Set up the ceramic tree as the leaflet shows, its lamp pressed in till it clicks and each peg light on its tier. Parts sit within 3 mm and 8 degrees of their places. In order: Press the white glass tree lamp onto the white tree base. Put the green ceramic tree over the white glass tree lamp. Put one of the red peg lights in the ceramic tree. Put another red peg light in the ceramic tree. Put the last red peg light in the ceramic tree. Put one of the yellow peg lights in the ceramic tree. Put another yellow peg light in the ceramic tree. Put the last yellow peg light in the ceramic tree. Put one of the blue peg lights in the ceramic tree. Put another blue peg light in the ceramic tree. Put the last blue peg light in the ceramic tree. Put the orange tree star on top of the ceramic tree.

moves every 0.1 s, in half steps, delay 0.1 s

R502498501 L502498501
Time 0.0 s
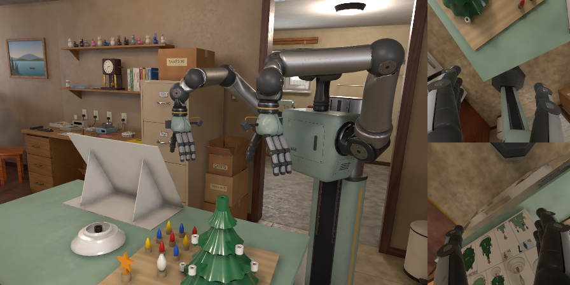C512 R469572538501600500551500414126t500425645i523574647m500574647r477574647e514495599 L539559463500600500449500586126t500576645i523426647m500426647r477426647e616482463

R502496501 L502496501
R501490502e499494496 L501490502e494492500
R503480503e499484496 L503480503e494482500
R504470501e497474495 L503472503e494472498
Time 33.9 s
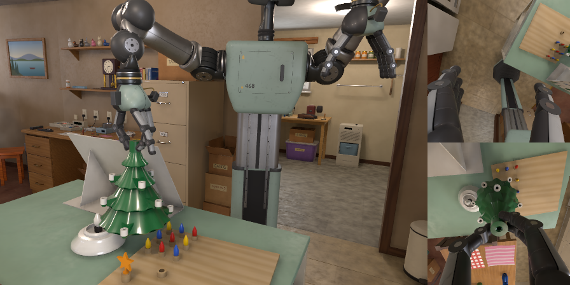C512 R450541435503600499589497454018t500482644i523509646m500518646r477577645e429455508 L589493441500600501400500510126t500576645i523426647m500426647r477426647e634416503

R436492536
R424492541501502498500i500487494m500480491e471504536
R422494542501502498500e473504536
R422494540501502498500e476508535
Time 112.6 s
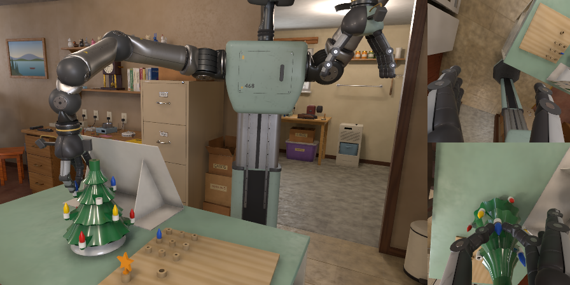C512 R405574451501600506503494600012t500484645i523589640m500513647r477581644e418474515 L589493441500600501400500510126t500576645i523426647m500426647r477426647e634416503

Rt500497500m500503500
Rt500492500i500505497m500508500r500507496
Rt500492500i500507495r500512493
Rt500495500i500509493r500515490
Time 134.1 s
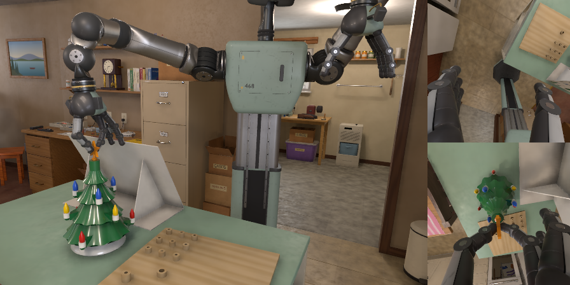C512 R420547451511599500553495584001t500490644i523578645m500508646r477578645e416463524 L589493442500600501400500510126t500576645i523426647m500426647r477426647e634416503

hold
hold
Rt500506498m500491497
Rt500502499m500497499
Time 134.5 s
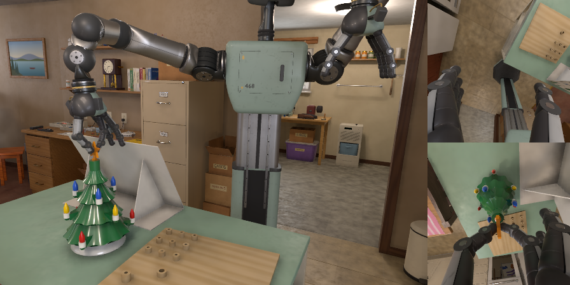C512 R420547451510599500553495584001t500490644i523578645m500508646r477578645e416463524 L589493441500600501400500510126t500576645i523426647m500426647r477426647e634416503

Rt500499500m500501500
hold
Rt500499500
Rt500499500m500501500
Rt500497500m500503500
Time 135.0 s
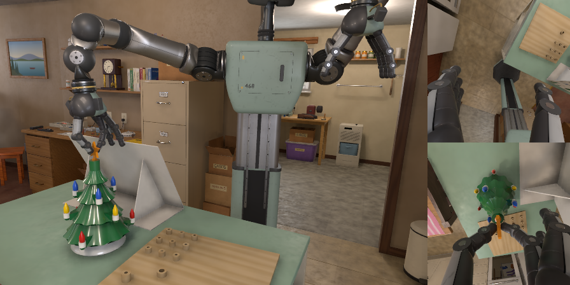C512 R420547451510599500553495584004t500488644i523578645m500510647r477578645e416463524 L589493441500600501400500510126t500576645i523426647m500426647r477426647e634416503

Rt500497500
Ri500503499r500503499
Ri500513493r500513493
R503496503t500498500i500514492m500502500r500517491
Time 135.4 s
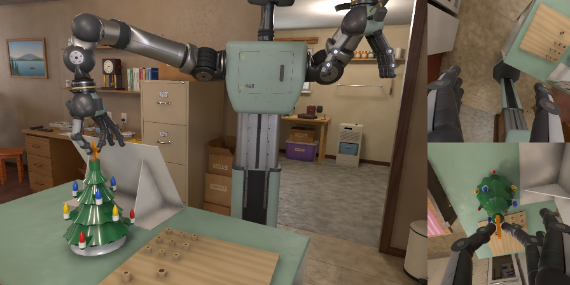C512 R420547451510599500553495584009t500486645i523579645m500513647r477578645e416463524 L589493441500600501400500510126t500576645i523426647m500426647r477426647e634416503

R503486503t500495500i500513492m500505500r500518488
R501472502t500492500i500512491m500508500r500512491
R503452503t500489500i500510492m500511500r500508494
R506438508t500489500i500507494m500511500r500505496e513464497
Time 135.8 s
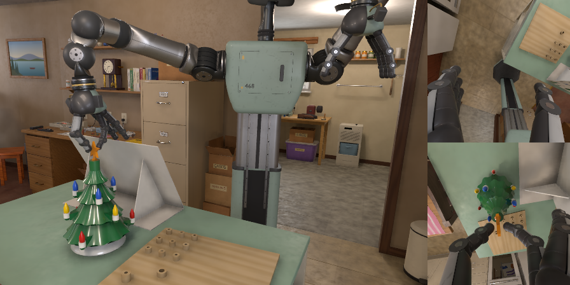C512 R420544451510599499553495584018t500482645i523595635m500517647r477597633e416462524 L589493441500600501400500510126t500576645i523426647m500426647r477426647e634416503

R517450521i500504497e507462512
R528470539e496474530
R542484566e481492551
R553492584e478498564
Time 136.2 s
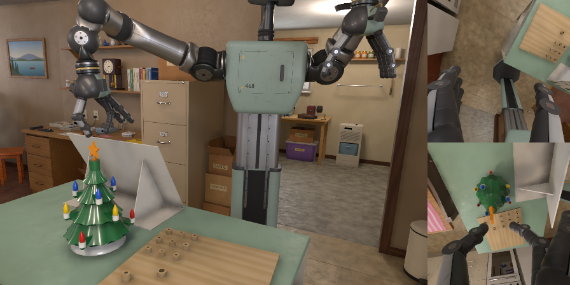C512 R423535455510599499553495584038t500472645i523603629m500527647r477603629e416456529 L589493441500600501400500510126t500576645i523426647m500426647r477426647e634416503

R555496584e480500563
R550496574e488498551
R537496552e493498533
R522498531e498498516
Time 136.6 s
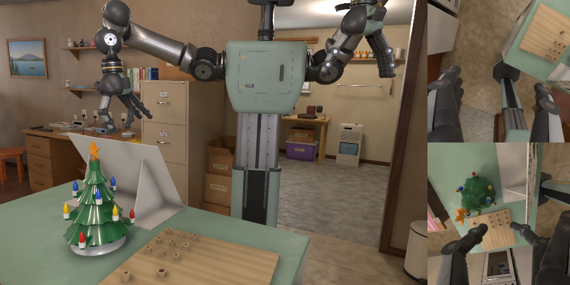C512 R433534472510600499554496584039t500471645i523602629m500528647r477603629e411456544 L589493442500600501400500510126t500576645i523426647m500426647r477426647e634416503

R511500513
R505498505
hold
hold
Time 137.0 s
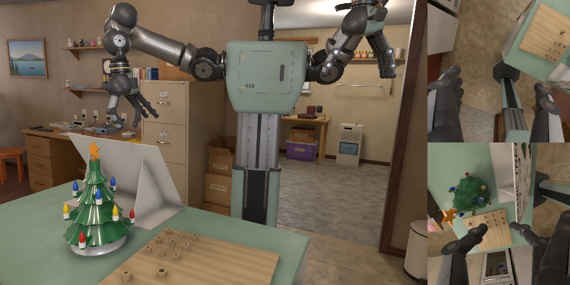C512 R436534476510599499554495584039t500471645i523602629m500528647r477603629e410456547 L589493441500600501400500510126t500576645i523426647m500426647r477426647e634416503

hold
hold
hold
hold
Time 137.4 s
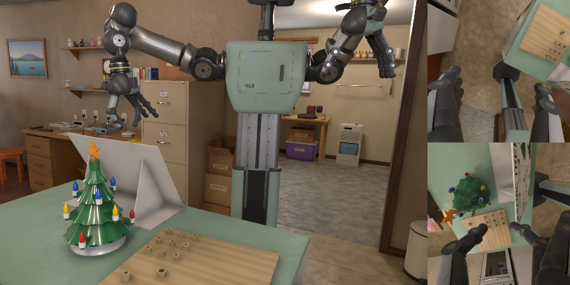C512 R436533476510599500554495584039t500471645i523602629m500528647r477603629e410456547 L589493442500600501400500510126t500576645i523426647m500426647r477426647e634416503

hold
hold
hold
hold
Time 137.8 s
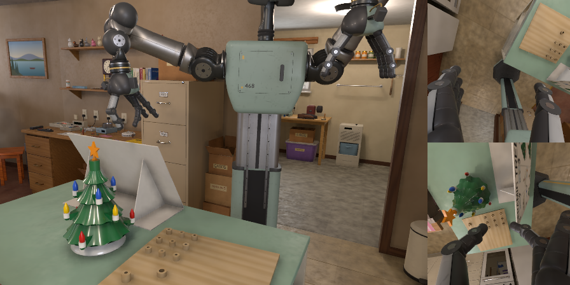C512 R436533476510599500554495584039t500471645i523602629m500528647r477603629e410456547 L589493441500600501400500510126t500576645i523426647m500426647r477426647e634416503

hold
hold
hold
hold
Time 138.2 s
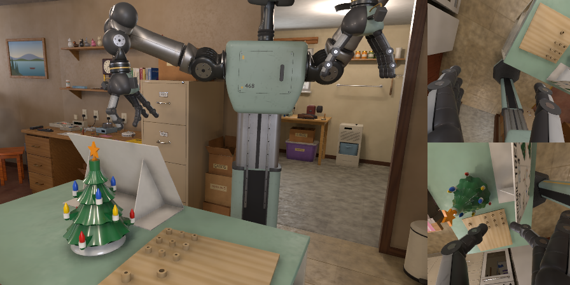C512 R436533476510599500554495584039t500471645i523602629m500528647r477603629e410456547 L589493441500600501400500510126t500576645i523426647m500426647r477426647e634416503

done
